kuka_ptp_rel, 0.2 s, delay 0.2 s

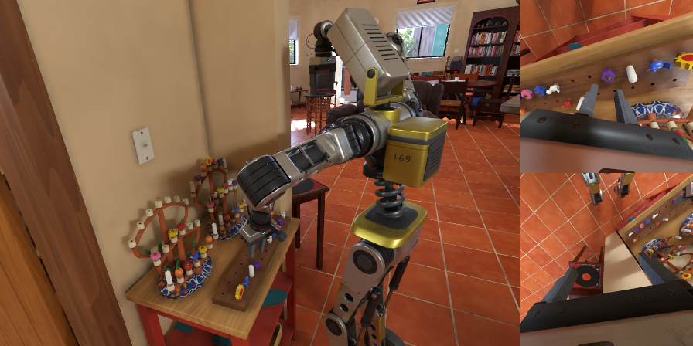R joints 151 27 -108 93 -36 100 -118, 327 -97 1329, 0 0 -100, 0 100 0, 110. L joints 63 96 -110 131 43 -44 50, 261 363 854, 26 -2 -97, 8 100 0, 31. Torso joints 478. Base. Camera -334 864 1456, 68 -62 -38, -69 -72 -6

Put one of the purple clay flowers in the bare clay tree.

R: PTP_REL {A1 -0.02, A2 -0.04, A3 0.00, A4 -0.07, A5 0.00, A6 0.02, A7 -0.02}
L: PTP_REL {A1 -0.61, A2 -1.16, A3 -0.73, A4 -1.16, A5 -1.46, A6 0.94, A7 1.32}
